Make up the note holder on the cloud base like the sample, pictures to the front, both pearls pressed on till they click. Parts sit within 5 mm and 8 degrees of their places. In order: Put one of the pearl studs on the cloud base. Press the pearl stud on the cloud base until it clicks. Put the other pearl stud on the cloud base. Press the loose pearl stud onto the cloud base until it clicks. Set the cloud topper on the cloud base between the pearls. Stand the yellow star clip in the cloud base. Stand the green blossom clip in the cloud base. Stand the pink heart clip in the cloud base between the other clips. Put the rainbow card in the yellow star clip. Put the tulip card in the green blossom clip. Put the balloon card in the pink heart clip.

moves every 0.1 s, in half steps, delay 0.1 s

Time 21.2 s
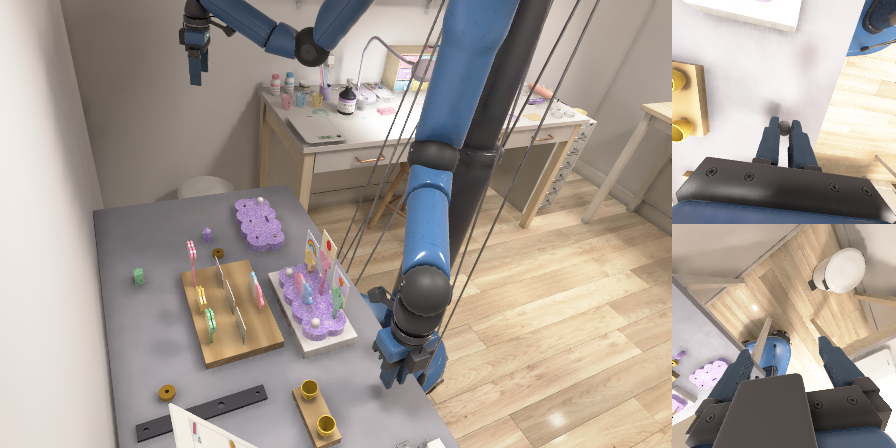C537 R425627563500600500495500600094e500591552 L552675369500600500591500541017e566603446

L411456518500530500500
L406468529501536502500
L404478536501538502500
L408484545501536502500
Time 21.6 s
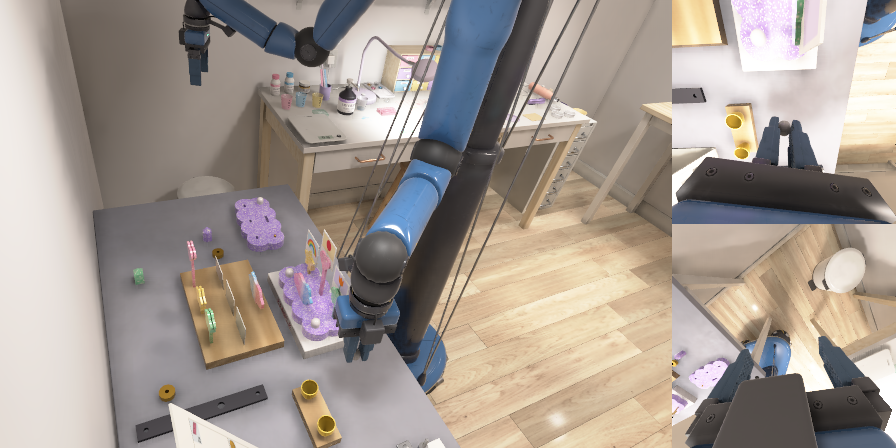C537 R425627563500600500495500600094e500591552 L532666373500600499598500518017e567603446

L413488554503536501500
L416492563503538501500
L420494568501538502500
L431498569501534502500
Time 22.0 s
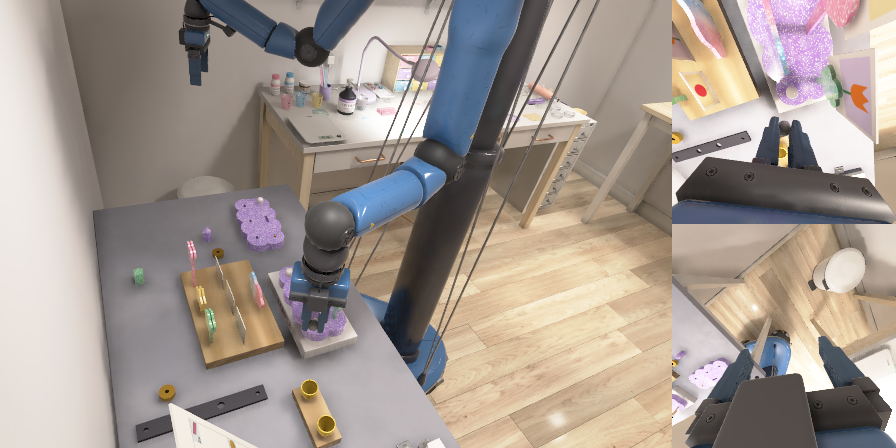C537 R425627563500600500495500600094e500591552 L513663386501600500599499490017e569603444

L442500569501532502500
L448500569500532500500
L451500572502530499500
L454502575503530501500
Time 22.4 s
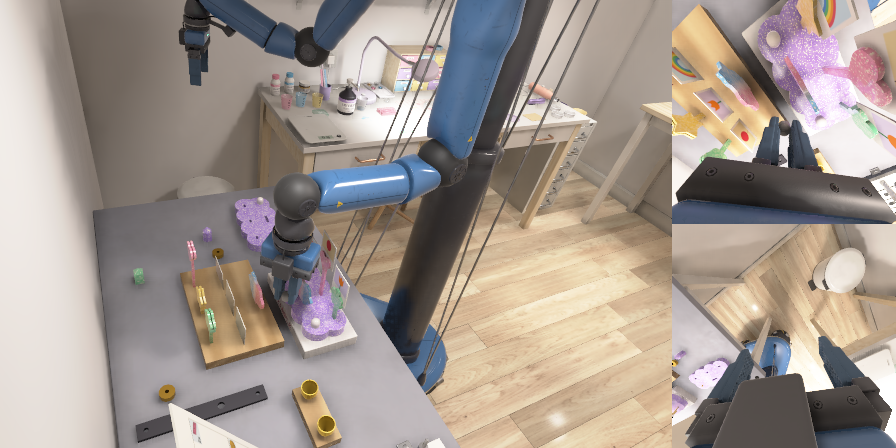C537 R425627563500600500495500600094e500591552 L501663401501600499594499466017e570603442

L460504580501532502500
L465504587500534500500
L468506596502536499500
L472508601503536501500
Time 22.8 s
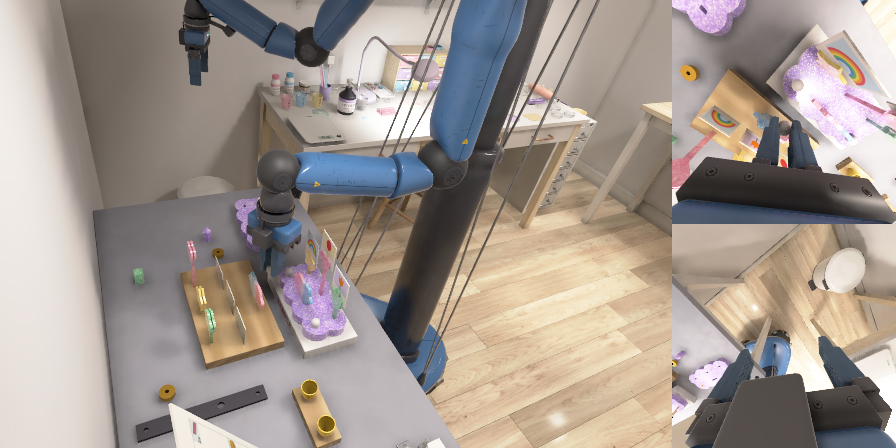C537 R425627563500600500495500600094e500591552 L492663420500600499583499444017e569603441

L478510601503534501500
L485512603502526499500
L494514604502518499500
L502518601503512501500
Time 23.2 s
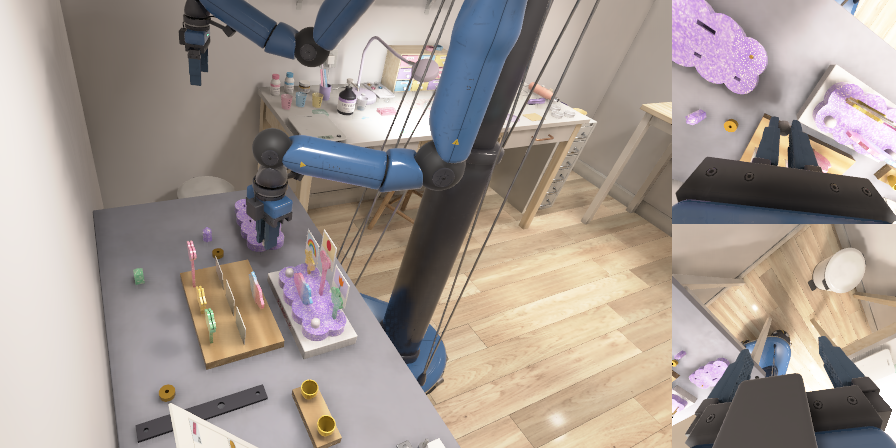C537 R425627563500600500495500600094e500591552 L488665443500600499568499427017e568603439

L508524595
L513530578
L514534559
L510530535
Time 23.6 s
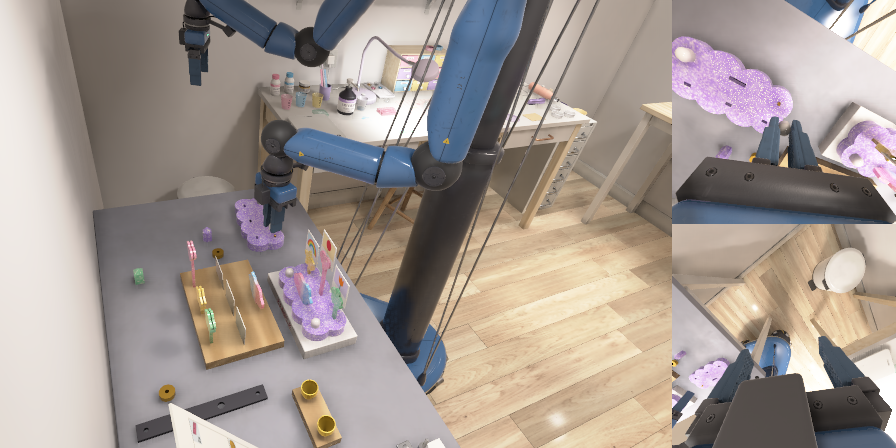C537 R425627563500600500495500600094e500591552 L490671461500600500565500424017e566603439

L505522515
L502512506500500500500
hold
hold
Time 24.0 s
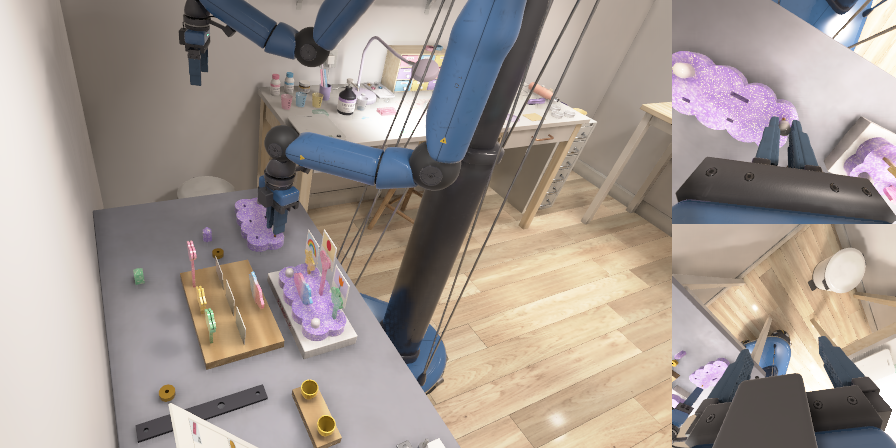C537 R425627563500600500495500600094e500591552 L491675465500600500565500424017e566603439

hold
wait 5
L500512500
L500522500
L500522500
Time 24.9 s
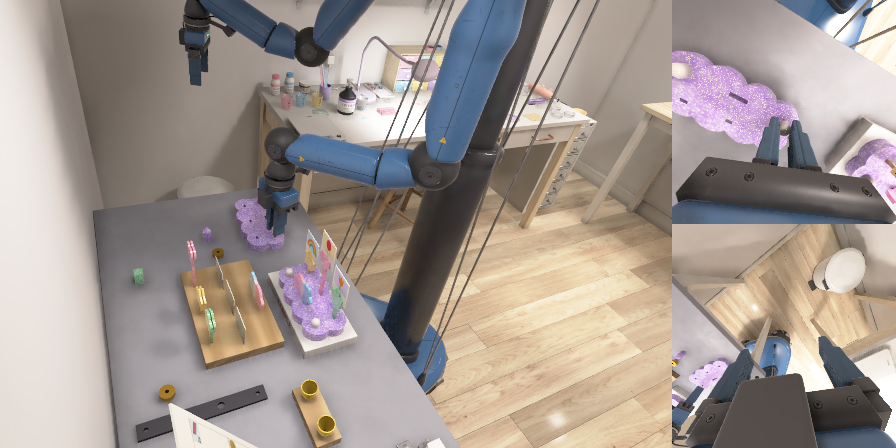C537 R425627563500600500495500600094e500591552 L491677465500600500565500424017e565603439

L500516500
L500510500
L500508500
hold
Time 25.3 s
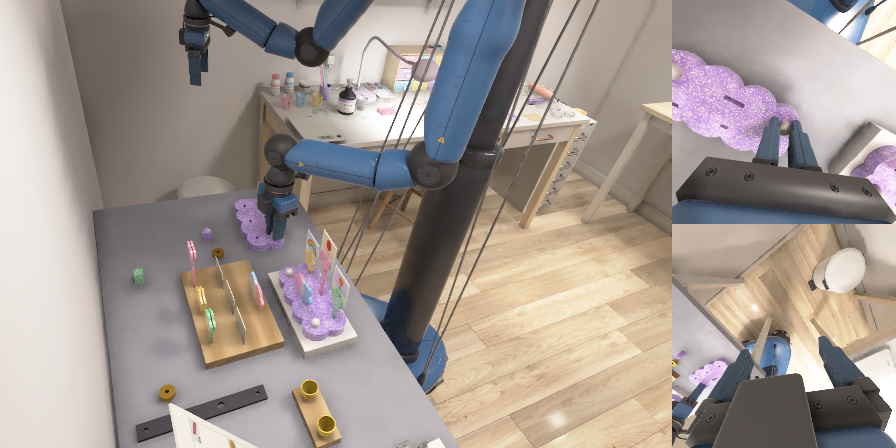C537 R425627563500600500495500600094e500591552 L491680465500600500565500424017e564603439

hold
hold
L500500500
hold
hold
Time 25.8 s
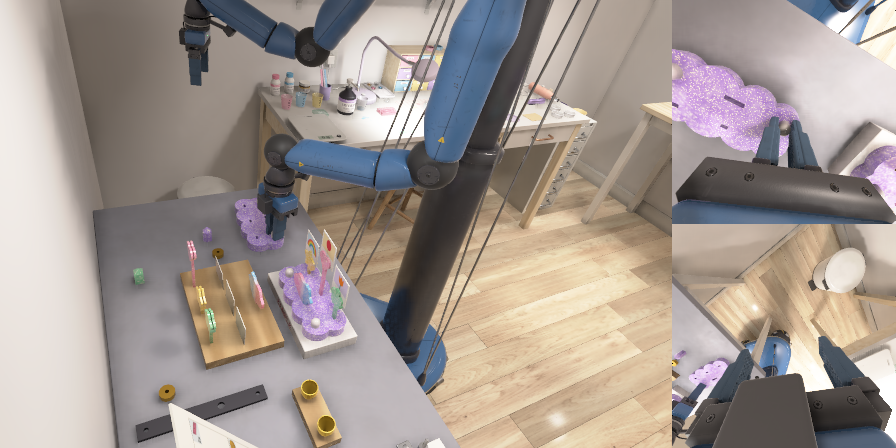C537 R425627563500600500495500600094e500591552 L491680465500600500565500424017e564603439

hold
L500500500500500500510
L500500500500500500507
hold
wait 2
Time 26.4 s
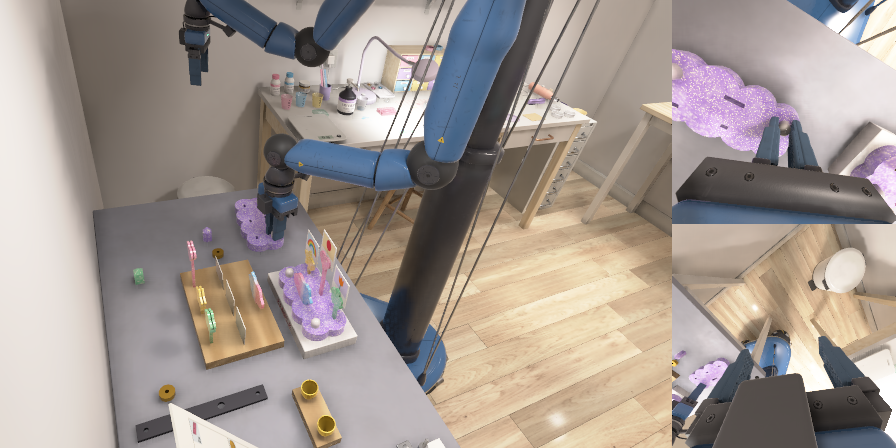C537 R425627563500600500495500600094e500591552 L491680465500600500565500424017e564603439

hold
L500498500
L502486499
L504470499
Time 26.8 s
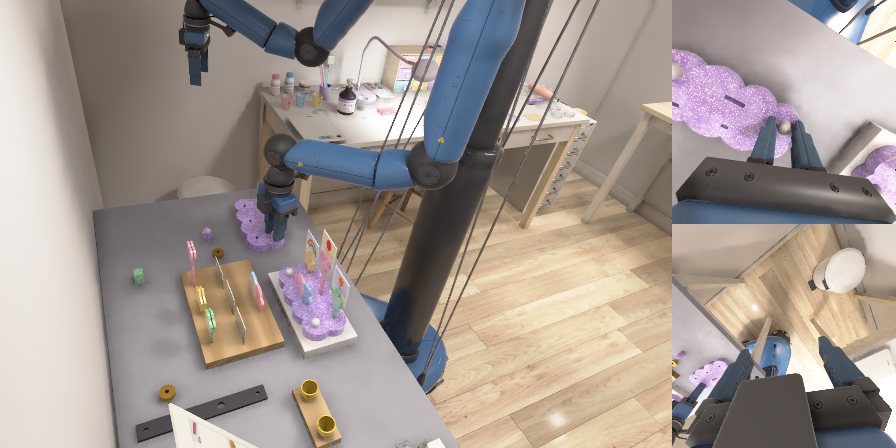C537 R425627563500600500495500600094e500591552 L491680465500600500565500424024e564603439

L509472490
L518486479
L517502481
L508512493
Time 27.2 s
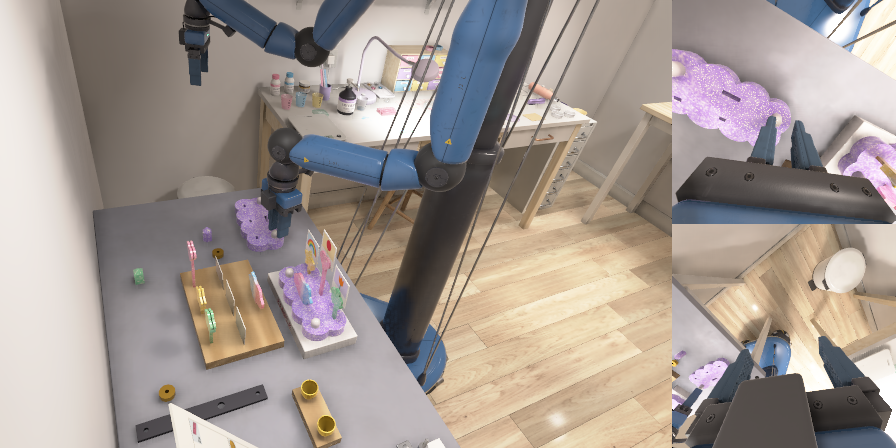C537 R425627563500600500495500600094e500591552 L493675462500600500565500424024e568603438

L500518500
L498518501
L500524500
L502528499
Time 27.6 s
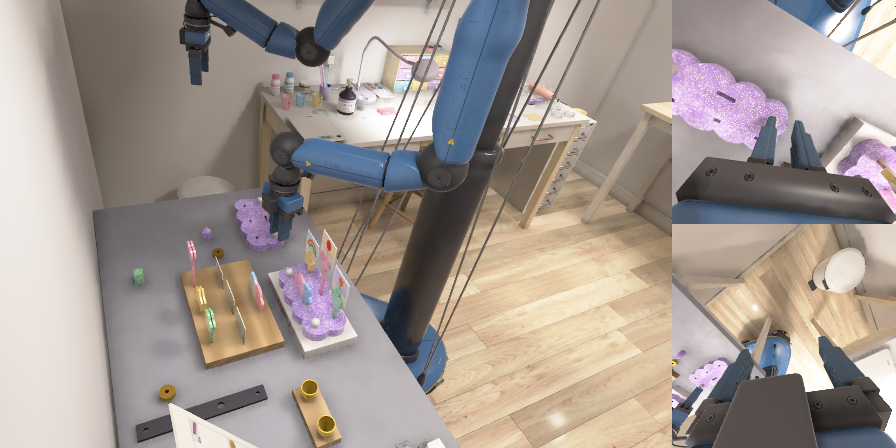C537 R425626563500600500495500600094e500591552 L494677462499600500565501424023e569603438

L500528500
hold
L500522500
L502510499
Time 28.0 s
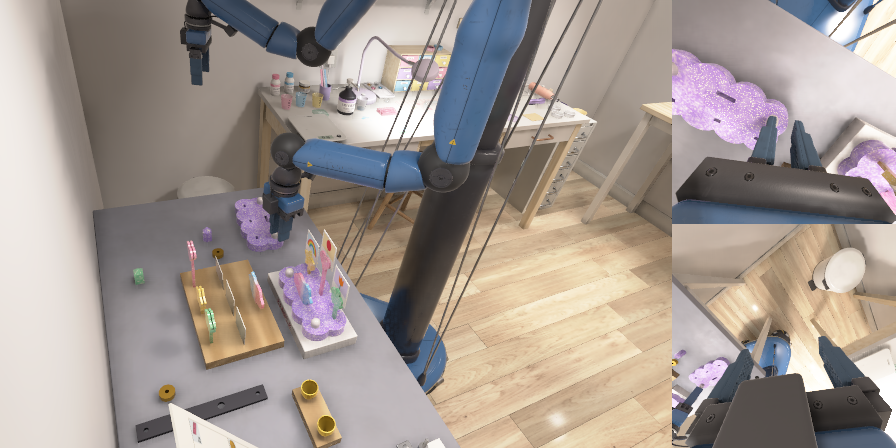C537 R425626563500600500495500600094e500591552 L494677462498600501565502424023e569603438

L500500500
L500492500
L500490500
hold
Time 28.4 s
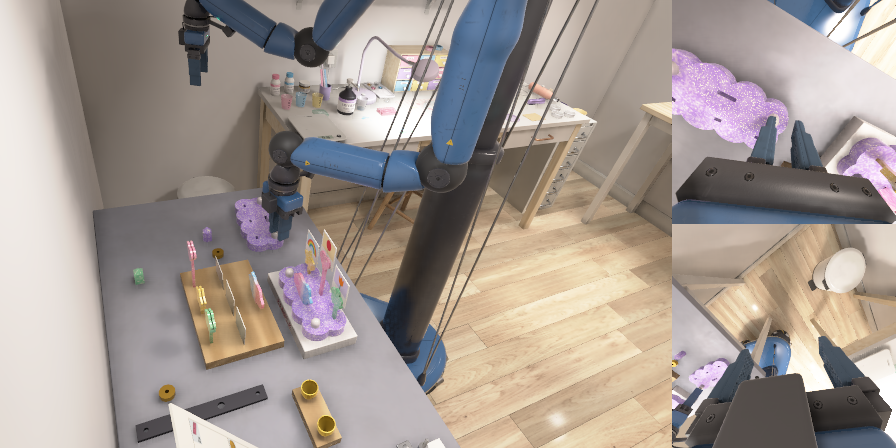C537 R424627563500600500495500600094e500592552 L493676462500600500565500424024e569603438

hold
hold
L499476498500498500500
L497452492500492500500
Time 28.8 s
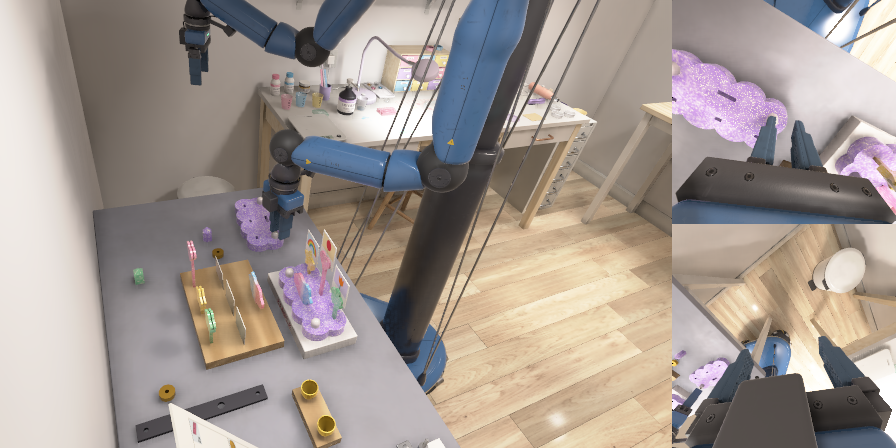C537 R425627563500600500495500600094e500591552 L494675462500600500565500424024e569603438

L495438472500472500500
L491434450500450500500
L486444431500438500500
L483458415500432500500
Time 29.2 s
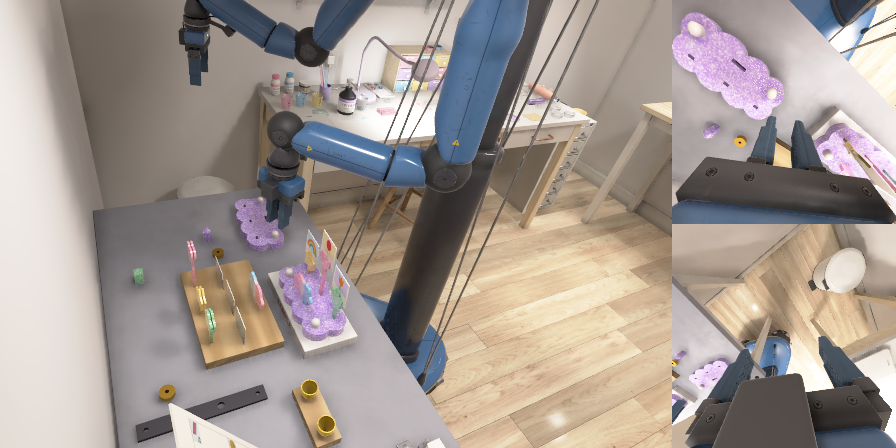C537 R425627563500600500495500600094e500591552 L492661454500600500583500445024e571603438

L482472407499432498500
L481480405499432498500
L483488404498432501500
L485498403498432501500
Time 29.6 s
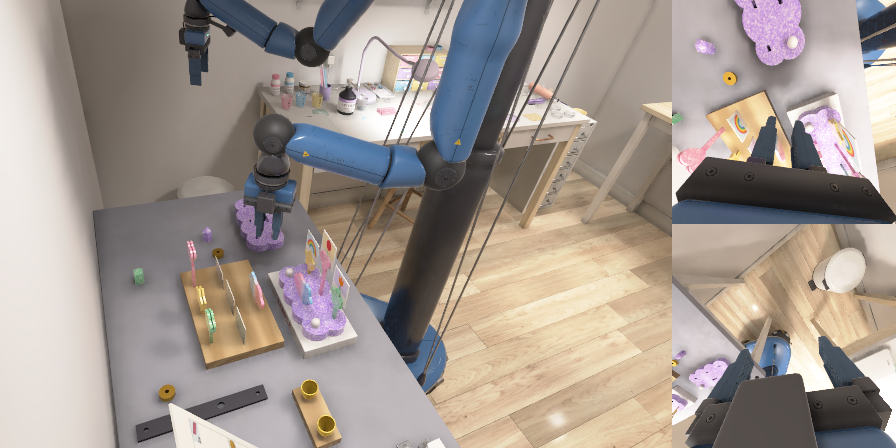C537 R425627563500600500495500600094e500591552 L488655433500600501600500494024e568603439

L491520408498434501500
L494540417498440501500
L498556446498460501500
L500564477500484500500
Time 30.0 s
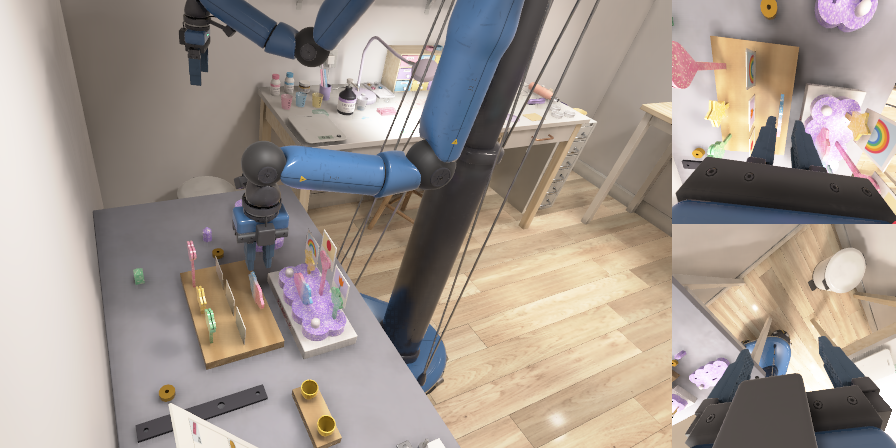C537 R425627563500600500495500600094e500591552 L486661415500600500592500540024e563603439

L500558494500496500500
L500546500
L500526500498500501500
L500508500
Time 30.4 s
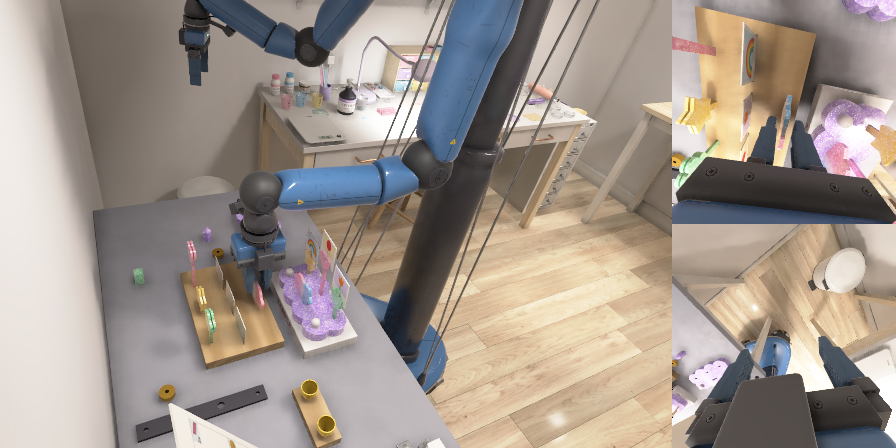C537 R424627563500600500495500600094e500591552 L486672413500600500590500543024e562603438

hold
hold
hold
L500500500500500500476
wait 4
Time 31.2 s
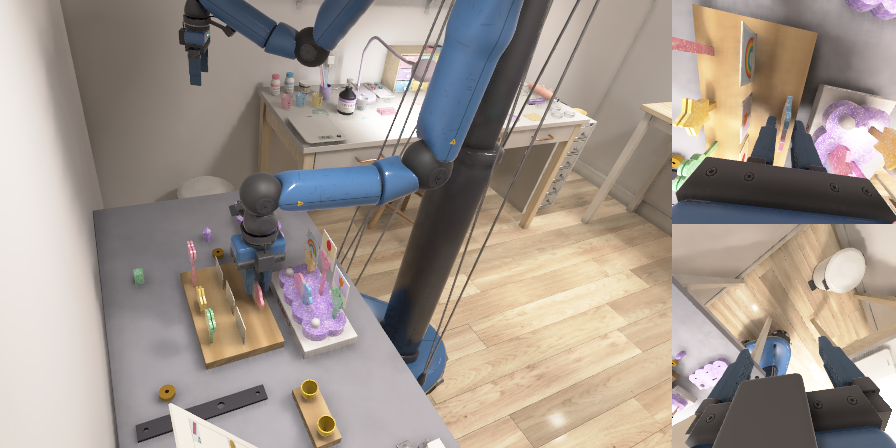C537 R425627563500600500495500600094e500591552 L486673413500600500590500543024e561603438

hold
hold
hold
L500490500
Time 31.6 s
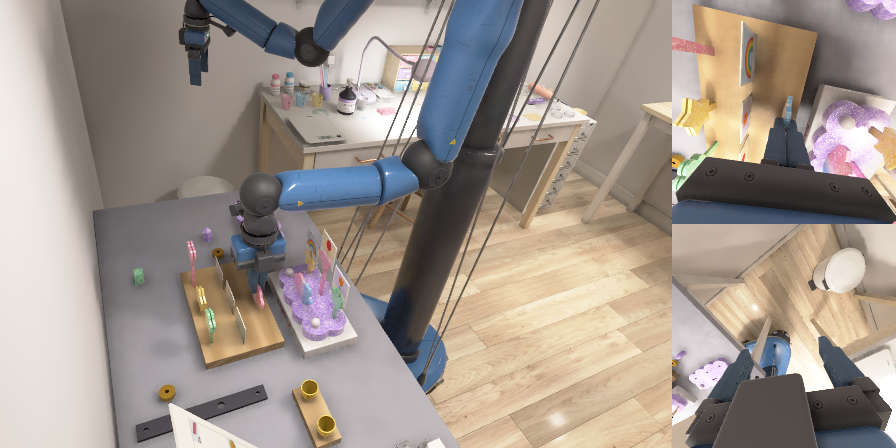C537 R425627563500600500495500600094e500591552 L486673413500600500590500543005e561603438

L500472500
L502458512
L500450532
L499454551
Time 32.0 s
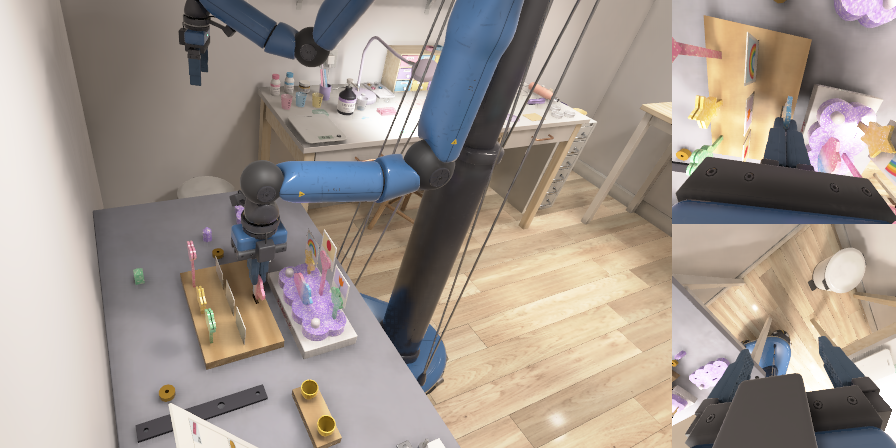C537 R424627563500600500495500600094e500591552 L486666415500600500590500543005e562603439

L500464568499502503500
L500474578
L498482585499502504500
L499490594499504504500
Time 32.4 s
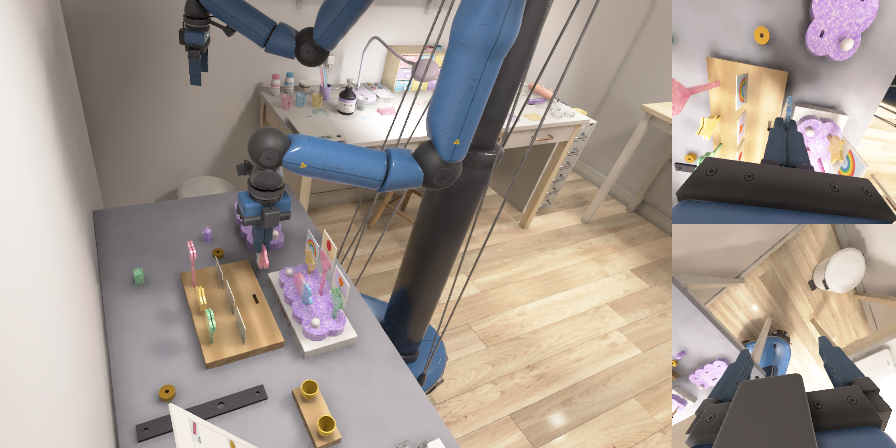C537 R425627563500600500495500600094e500591552 L486658430498600498591502542005e566603439

L500494602499504504500
L497500607499504504500
L496508609500504506500
L496514609500502506500
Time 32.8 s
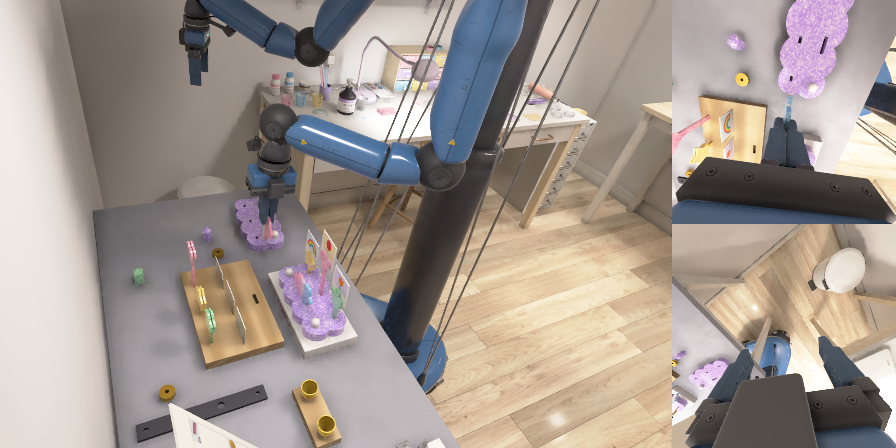C537 R425627563500600500495500600094e500591552 L486658453494600497592506539005e568603439

L495520606499502504500
L495526595499504504500
L496530580
L497528558
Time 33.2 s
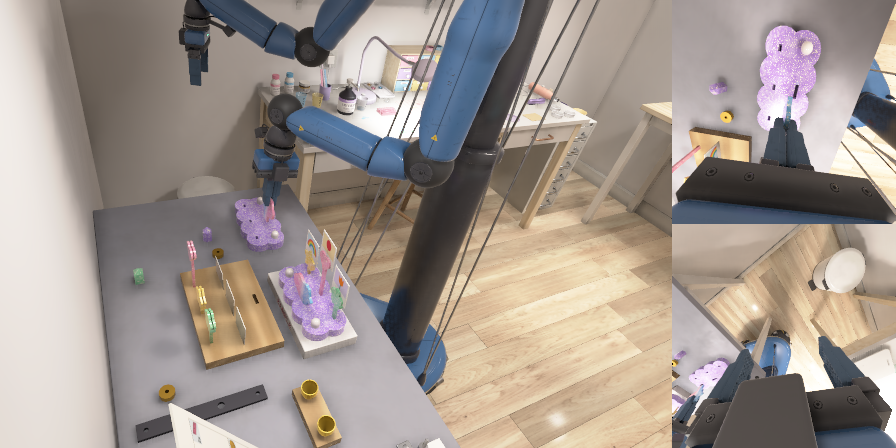C537 R425627563500600500495500600094e500591552 L485663475491599495592510537005e562603440

L497522535
L497514516
hold
hold
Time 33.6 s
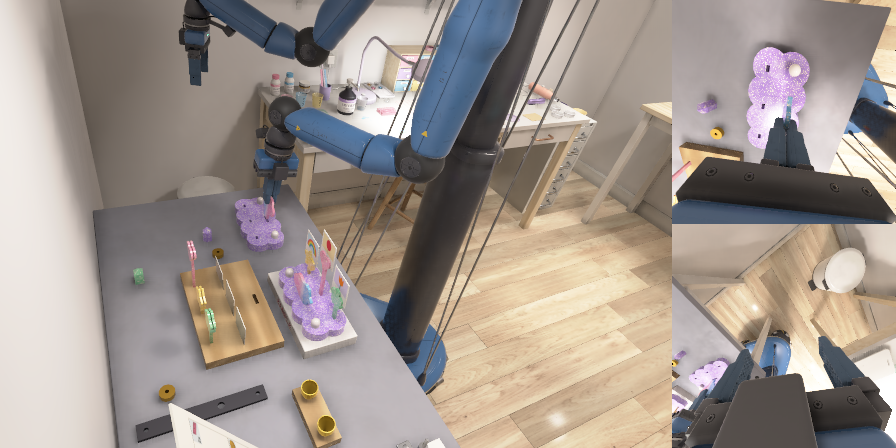C537 R424627563500600500495500600094e500591552 L485667482491599496592510537005e559603443

hold
hold
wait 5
L500502500
L501506502
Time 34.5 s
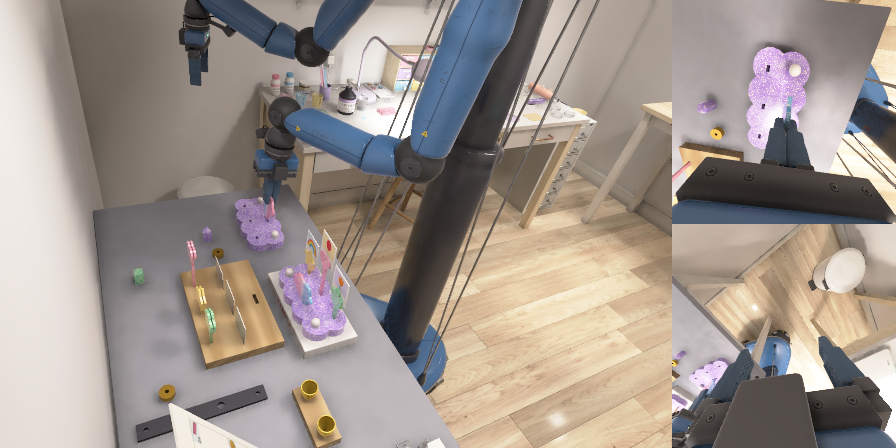C537 R425627563500600500495500600094e500591552 L485667482491599496592510537005e559603443

L501510502
L500508500
L502506499
hold
